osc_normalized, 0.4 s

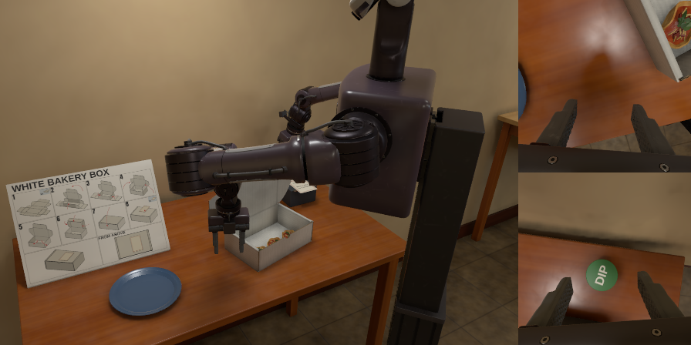R 473 -647 129, 31 -15 -94, -44 -90 0, 72. L 412 27 121, 0 0 -100, -87 -49 0, 60. Base. Camera -36 960 876, 32 -84 -44, -93 -37 2

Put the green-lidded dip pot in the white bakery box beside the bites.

[0.044, 0.032, -0.319, 0.004, 0.002, 0.026, -0.31, 0.001, -0.001, 0.000, 0.000, 0.000, 0.000, -0.09, 0.000, 0.000, 0.000]
